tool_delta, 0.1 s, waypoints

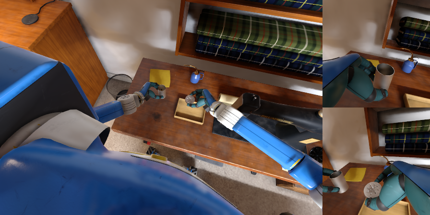R 145 624 345, -68 70 22, 30 -1 95, 26, tips 14 18 124, 15 73 125, 6 45 63. L -5 667 412, 77 62 13, 17 0 -99, 34, tips 16 -20 125, 21 -69 126, 4 -67 126. Camera 752, 0 90 43, 100 0 0

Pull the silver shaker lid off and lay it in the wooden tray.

R439496529500500500484t501515498i502485497m500500500 L466474474520501485484t501483497i499513497m501504499
